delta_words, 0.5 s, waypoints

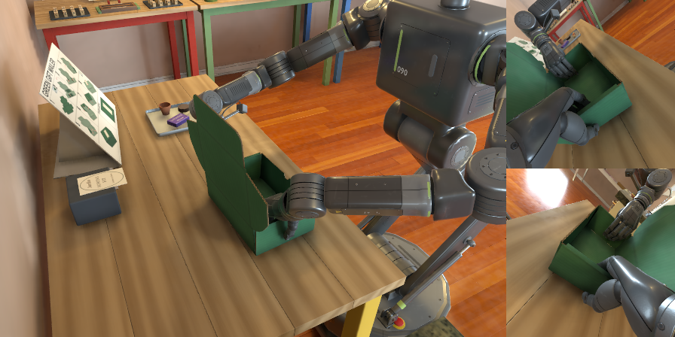R -62 664 850, 1 100 -2, 51 -3 -86, 17, tips 15 33 124, 22 70 127, 4 59 124, -13 59 121, -28 59 109. L 67 650 645, 2 100 2, 47 0 -89, 21, tips 16 -33 123, 21 -69 125, 4 -69 125, -13 -68 121, -27 -65 109. Base. Camera 1463, 0 59 81, 100 1 0

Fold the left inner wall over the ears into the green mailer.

R left 1 down 13 away 5 tipaway 2 tipleft 1 close 17t500501500i499483496m500501501r500500500l500501500 L down 5 near 1 tipaway 0 close 19t502475490i500517495m500510497r500502499l500500500 B500500500
